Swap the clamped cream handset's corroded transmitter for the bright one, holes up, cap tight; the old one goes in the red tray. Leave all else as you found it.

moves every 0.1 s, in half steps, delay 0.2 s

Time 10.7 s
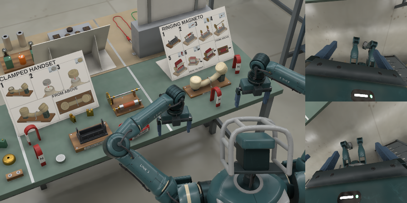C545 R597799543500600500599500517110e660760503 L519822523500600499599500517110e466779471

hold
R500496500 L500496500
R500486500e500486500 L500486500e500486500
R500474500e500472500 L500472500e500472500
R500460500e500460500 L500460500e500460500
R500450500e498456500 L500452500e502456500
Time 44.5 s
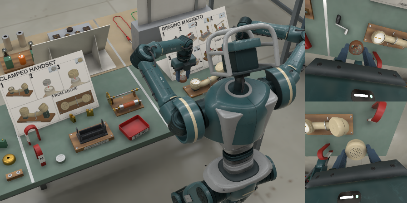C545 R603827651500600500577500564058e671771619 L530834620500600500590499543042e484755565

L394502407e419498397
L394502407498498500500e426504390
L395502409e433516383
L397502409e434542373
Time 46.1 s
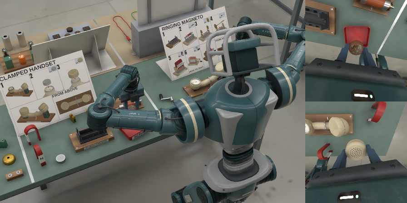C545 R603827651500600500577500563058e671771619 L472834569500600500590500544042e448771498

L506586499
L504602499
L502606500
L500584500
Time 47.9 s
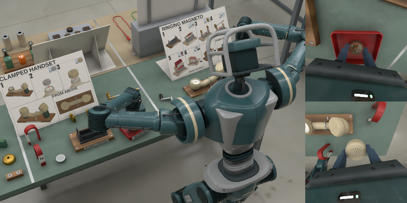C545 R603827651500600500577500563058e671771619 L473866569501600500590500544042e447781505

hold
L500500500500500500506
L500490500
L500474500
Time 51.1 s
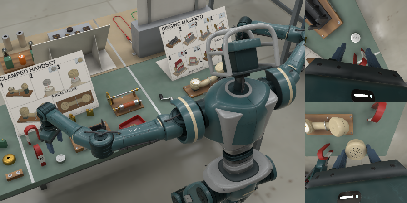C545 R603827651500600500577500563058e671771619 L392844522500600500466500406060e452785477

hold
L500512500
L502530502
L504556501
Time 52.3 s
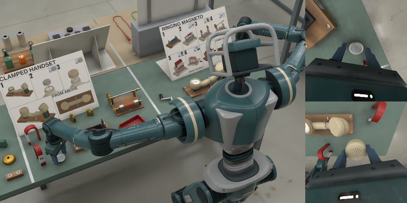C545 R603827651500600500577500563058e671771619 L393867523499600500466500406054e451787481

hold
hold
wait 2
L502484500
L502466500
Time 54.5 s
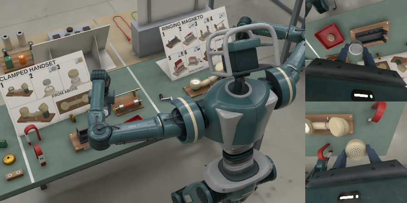C545 R603827651500600500577500563058e671771619 L444831561500600499400500506042e450782485

L605500577500576498500
L606500581500576498500
L608500580502576498500
L607500578502576498500e515484611
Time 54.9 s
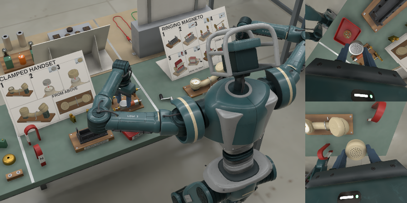C545 R603827651500600500577500563058e671771619 L466831577500600499418501558042e447779502

L605500577502574498500e526484615
L605498579500574500500e534488616
L605500579500576500500e545494617
L605500579502576500500e554498613
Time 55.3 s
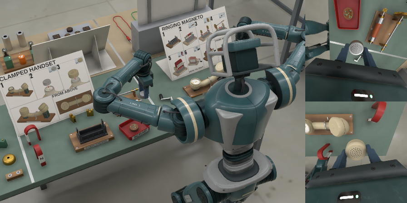C545 R603827651500600500577500563058e671772619 L488831593500600499460501592042e450776525

L605500577502574498500e561498604
L607500576502576498500
L605498579502576498500
L603500579502574500500
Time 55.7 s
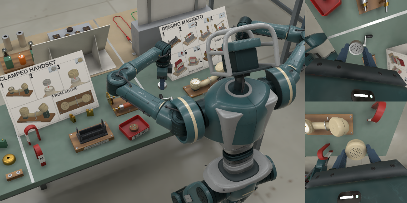C545 R603827651500600500577500563058e671771619 L510831609500600499514501599042e461775549

L605500577500574500500
L605500577502576500500
L599498574502572500500
L585500566502562500500
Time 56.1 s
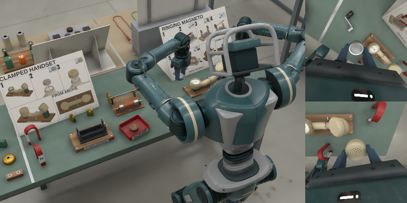C545 R603827651500600500577500563058e671771619 L532831625500600498563501578042e479776568

L562500549502546500500
L537500531502528500500
L515498516502514500500
L503500506
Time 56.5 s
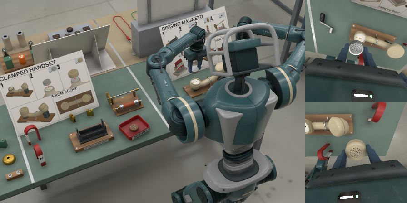C545 R603827651500600500577500563058e671771619 L549831637500600499589501547042e500777579

hold
hold
hold
hold
L500514500
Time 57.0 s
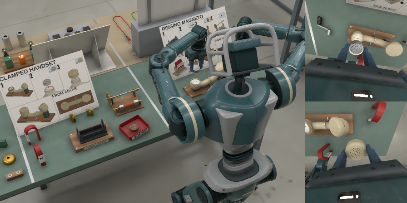C545 R603827651500600500577500564058e671771619 L550831638500600499590500543042e503777580

L502532502
L506560501
L508578501
L506578501
L502562500500500498500
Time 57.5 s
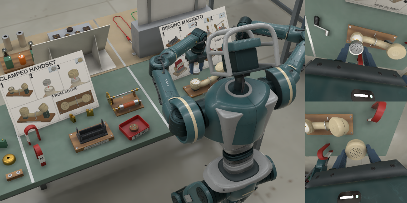C545 R603827651500600500577500563058e671771619 L550837638500600499590500543042e503781580

L500540500
L500522500500500500500
L500510500
hold
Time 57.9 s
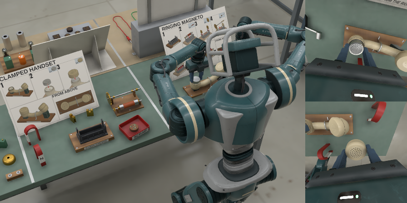C545 R603827651500600500577500563058e671771619 L551851638501600499590499543042e504788580

hold
L500500500
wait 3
L500500500500500500514
hold
hold
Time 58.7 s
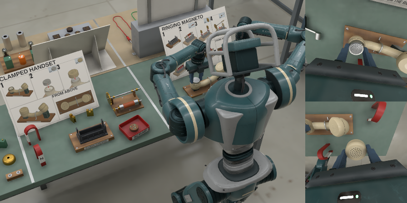C545 R603827651500600500577500563058e671771619 L551851638501600499590500543042e504788580

hold
hold
L500490500
L500476500
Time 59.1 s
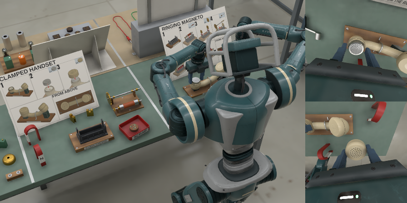C545 R603827651500600500577500563058e671771619 L551852638501600499590500543056e504788580

L500446500
L498418498
L481404485
L459406468
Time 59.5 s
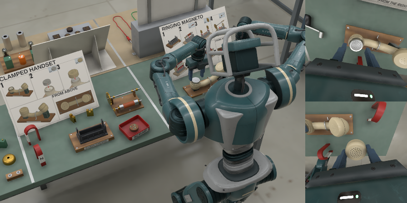C545 R603827651500600500577500563058e671771619 L551844638501600499590500543056e504785580

R489500496500498500500 L429432448
R475500494500494500500 L413470433
R449500488500486500500 L401494422
R423498484500478500500 L396500419
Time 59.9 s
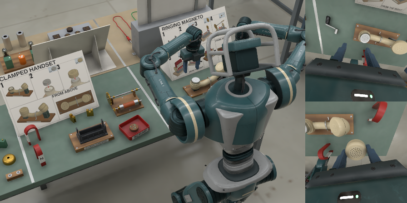C545 R602827651500600500577500564058e671771619 L541828631501600499590500543056e493776576

R401500477500470500500 L397502421
R387500475500466502500e409478537 L397502421
R380500472500466502500 L403502426
R380498472500466500500 L415502432
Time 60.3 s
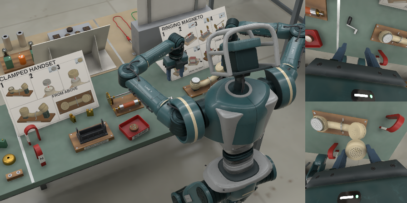C545 R585827647500600500564500576058e660769625 L520827614501600500590500543056e471776561

R382506472500466500500 L435502449
R385518475500466502500 L456502466
R412546481500474502500 L479500483
R442576489500482502500e436530508
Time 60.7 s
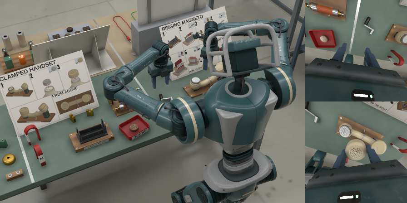C545 R560828641500600500544500590058e638766631 L504827602501600500590499543056e458777544

R473582494 L500500500
R492568499
R500550500502500500500
R502536500
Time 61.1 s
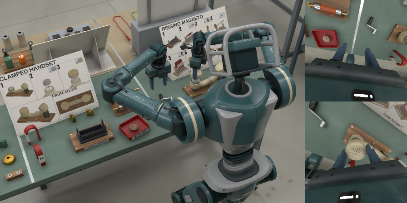C545 R549842638500600500534500594058e624772633 L502827601501600499590500543056e456777542

R500522500
hold
hold
hold
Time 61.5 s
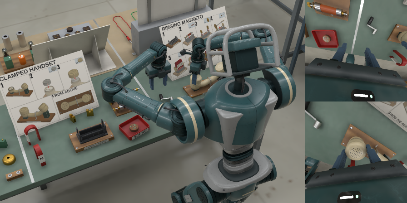C545 R549849638500600500534500594058e623776633 L502827601501600499590500543056e456777542

R502504502
R502510502
R502514502
R500514500
hold
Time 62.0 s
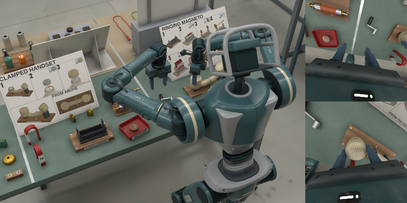C545 R549850638500600500534500594058e623776634 L502827601501600499590500543056e456777542

R502506502
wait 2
R502506502500548500500
R502506502500596500500
R502506502500620500500e494492499
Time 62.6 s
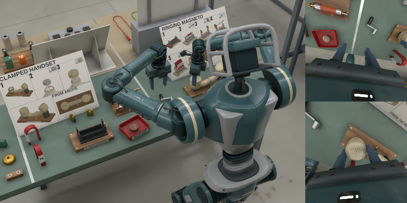C545 R549851638499600500534500594058e623777634 L502827601501600499590500543056e456777542

R502506502500622500500
R503506504502624500500
R503506504502624500500
R503506504502624500500
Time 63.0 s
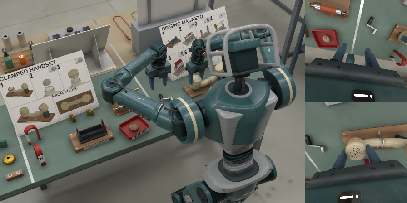C545 R549851638499600500589501546058e622776633 L502827601501600499590500543056e456777542

R503506504500626500500
R505506503500624500500e496488499
R505506503502626498500
R505506503502622498500
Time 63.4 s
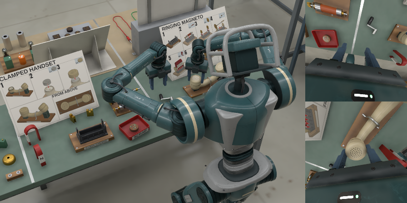C545 R549851638499600500592501462058e622775633 L502827601501600499590500543056e456777542

R505506503502622500500
R505506503502624500500
R506506501500624498500e498490498
R506506501500624498500
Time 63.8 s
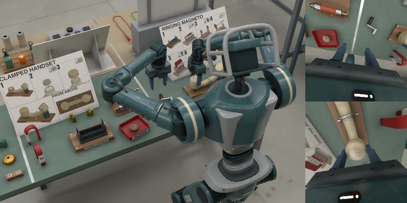C545 R549851638499600500529500404058e621773633 L502827601501600499590500543056e456777542

R506506501502624498500
R506506501502624498500e493488497
R506506501500624498500
R504506499500622498500
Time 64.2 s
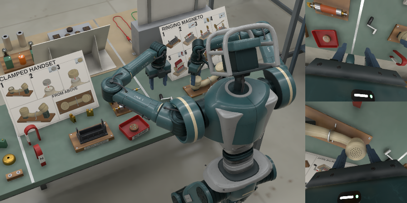C545 R549851638499600500446500416058e620771633 L502827601501600499590500543056e456777542

R504506499500624498500e491484495
R504506499500624500500
R504506499500624498500
R504506499500624498500
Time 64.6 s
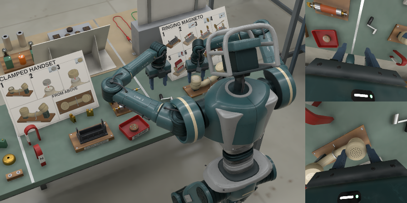C545 R549851638499600500401499487058e619768632 L502827601501600499590500543056e456777542

R502506500500624500500
R502506500500624500500e487482494
R502504500500614500510
R502504500500574500509
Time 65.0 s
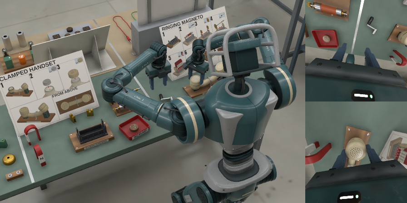C545 R549851638499600500427499568058e618765631 L502827601501600499590500543056e456777542

R500502500
R500500500500506500500
R500500500500492500500
R500500500500450500500
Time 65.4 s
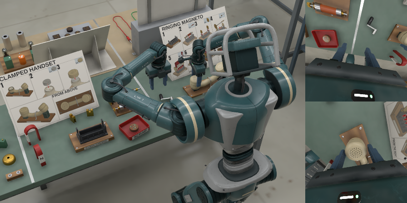C545 R549852638499600500473500596067e616762630 L502827601501600499590500543056e456777542

R500500500500404500500
R500500500500380498500
R500500500500374498500
R500500500500376500500e507516505
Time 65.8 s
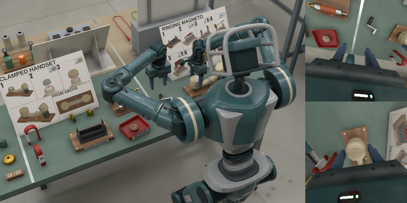C545 R549852638499600500443500582067e617764631 L502827601501600499590500543056e456777542

R500500502500376500500
R500500500498376500500
R500500500498374500500e505512503
R500500500500376500500
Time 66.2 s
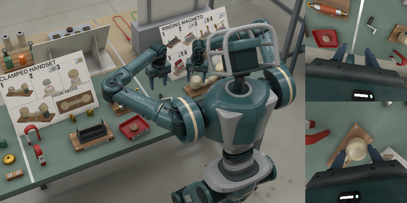C545 R549852638500600500400500507067e619767632 L502827601501600499590500543056e456777542

R500500500500376500500
R500500500500374500500
R500500500500374500500
R500502500500374500500e504508501
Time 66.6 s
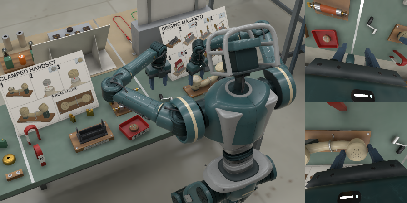C545 R549852638500600500432500427067e620770632 L502827601501600499590500543056e456777542

R500500500498376500500
R500500500498374500500
R500500500500374500500
R500500500500374500500
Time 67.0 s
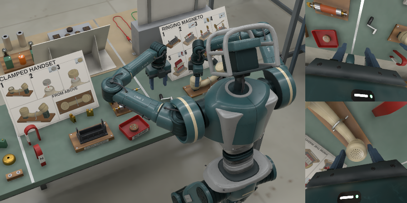C545 R549852638500600500515500401067e621772633 L502827601501600499590500543056e456777542

R500500500500376500500e498502500
R500500500500376500500
R500500500500374500500
R500500500500376498500
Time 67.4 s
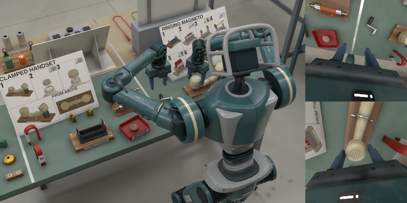C545 R549852638499600500586501449067e622775633 L502827601501600499590500543056e456777542

R500500500500382498500
R500500500498424500500
R500500500498470500500
R500500500
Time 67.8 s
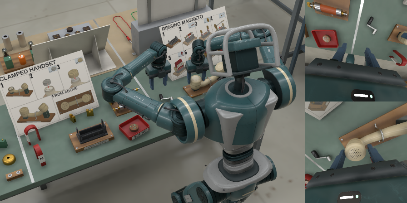C545 R549852638500600500594500535067e622776633 L502827601501600499590500543056e456777542

hold
R500500500500502500481
hold
hold
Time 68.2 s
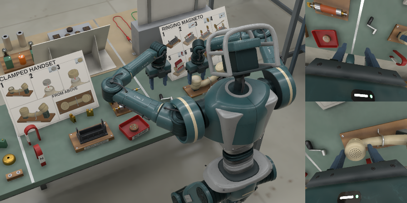C545 R549852638500600500588500547067e622777634 L502827601501600499590500543056e456777542

hold
R502500502502508500500
R502500502502550498500
R502500502502596500500e498486498
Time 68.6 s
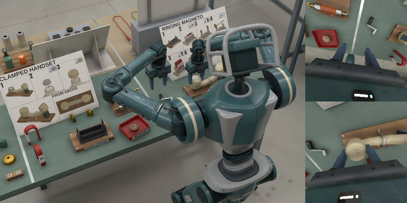C545 R549852638499600499589501546058e622777634 L502827601501600499590500543056e456777542

R504500501502620500500
R504500501500624498500
R504500501500626498500
R504500501502628498500
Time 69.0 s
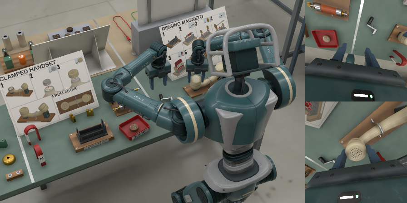C545 R549852638499600500600501493058e622775633 L502827601501600499590500543056e456777542

R504500501502626498500e498488498 L500500500
R504500501500626498500
R504500501500628498500e493484497
R504500501500626498500
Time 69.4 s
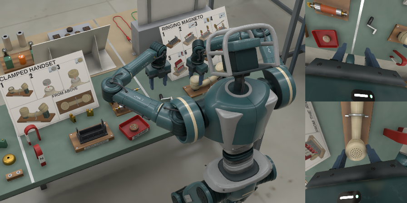C545 R549852638499600500557501418058e622774633 L502827601501600499590500543056e456777542

R504500501500626498500
R504500501500626498500
R504500501500628498500
R504500501500628498500e495484497
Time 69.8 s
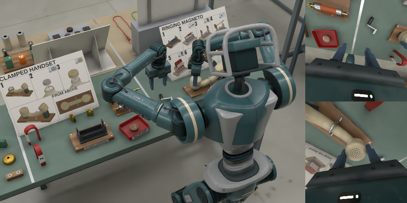C545 R549852638499600500472500404058e621772633 L502827601501600499590500543056e456777542

R504500501500626498500
R504500501500626498500
R504500501500628500500e493480495
R504500501500626500500
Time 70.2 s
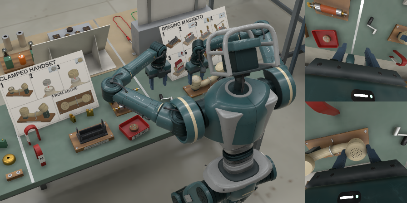C545 R549852638499600500408499462058e620769632 L502827601501600499590500543056e456777542

R502500502500628500500
R502498502500626500500
R502498502500626500500
R502498502500618500510
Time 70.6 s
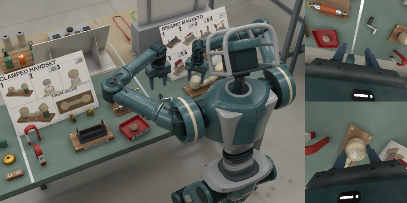C545 R549852638499600500413499549058e618766631 L502827601501600499590500543056e456777542

R502498502500578500509
hold
hold
R500500500500492500500
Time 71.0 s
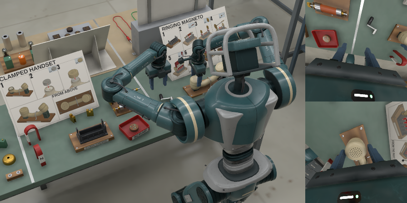C545 R549852639499600500471500596067e617763630 L502827601501600499590500543056e456777542

R500500500500450500500e500502500
R500502500500404500500
R500500500500380500500
R500500500500376500500
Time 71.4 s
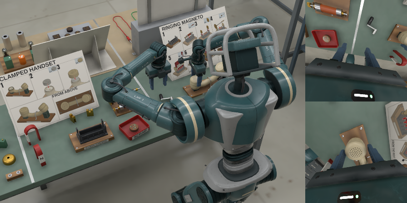C545 R549852638499600500461500592067e617763630 L502827601501600499590500543056e456777542

R500500498500376500500
R500500500500376500500
R500502500500374500500e505512503
R500502500500374500500
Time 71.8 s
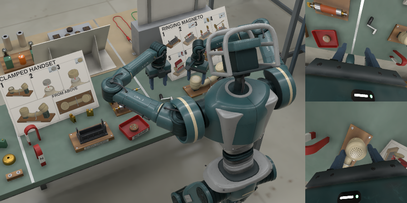C545 R549852638499600500404499529067e619767632 L502827601501600499590500543056e456777542

R500500500500376500500
R502500500500374500500
R500500500500374500500
R500500500500374500500e502508502
